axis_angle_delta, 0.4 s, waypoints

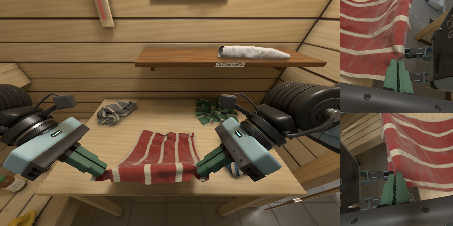R 320 -74 1002, -20 67 -71, 96 -1 -28, 2. L 321 159 1001, -21 -67 -71, -96 1 28, 2. Base. Head 0 42. Camera 215 0 1263, 74 0 -67, 0 -100 0

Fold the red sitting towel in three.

right position: -1.5 0.0 -1.9; rotation: -0.03 0.99 0.13 3.5; gripper: 0.1
left position: -1.5 0.1 -2.1; rotation: -0.01 1.00 0.00 3.6; gripper: 0.1
base: 0.0 0.0 0.0
head: -0.1 0.0
